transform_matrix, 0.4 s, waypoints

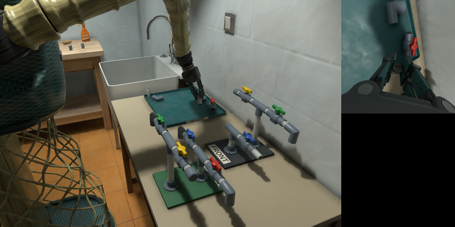R 828 39 111, 33 -20 -92, 72 -58 38, 21. Base. Camera 278 -1031 653, 30 82 -48, 94 -35 -2
matrix: 0.612 0.718 0.331 0.828 0.789 -0.582 -0.196 0.039 0.052 0.381 -0.923 0.111; gripper: 0.021
base: 0.000 0.000 0.000

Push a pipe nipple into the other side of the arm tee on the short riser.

matrix: 0.414 0.885 0.213 0.810 0.837 -0.278 -0.471 -0.091 -0.358 0.374 -0.856 0.108; gripper: 0.000
